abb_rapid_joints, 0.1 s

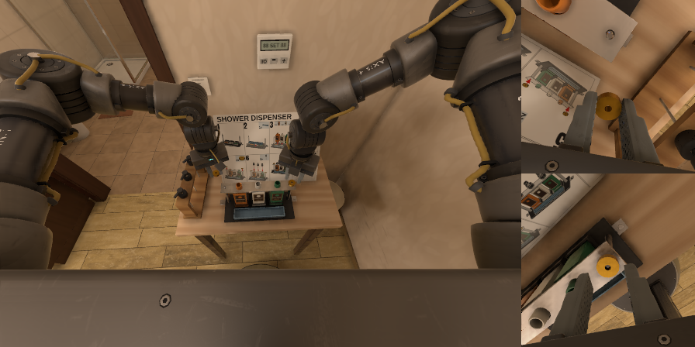R joints 108 10 -127 114 -52 4 -147, 454 -115 974, 1 0 -100, -42 -91 0, 33. L joints 94 22 -111 104 -71 -1 14, 493 164 948, 0 0 -100, -38 92 0, 23. Torso joints 812. Base. Head 0 56. Camera 121 -1 1496, 56 0 -83, 0 -100 0
T_ROB_R: MoveAbsJ [108.4,10.4,-127.1,113.6,-52.4,3.8,-146.6], vmax, fine, tool0;
T_ROB_R: g_MoveTo 32.9;
T_ROB_L: MoveAbsJ [93.9,22.1,-110.5,104.2,-70.8,-1.4,13.6], vmax, fine, tool0;
T_ROB_L: g_MoveTo 23.3;
Set_torso [812.2];
Set_base [0.0,0.0,0.0];
Set_head [-0.1,56.2];

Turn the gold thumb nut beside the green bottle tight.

T_ROB_R: MoveAbsJ [108.5,10.5,-127.1,113.7,-52.5,3.9,-146.5], vmax, fine, tool0;
T_ROB_L: MoveAbsJ [94.8,21.5,-110.3,106.1,-71.3,-0.4,37.6], vmax, fine, tool0;
T_ROB_L: g_MoveTo 1.1;
Set_torso [811.4];
Set_base [0.1,0.0,0.0];
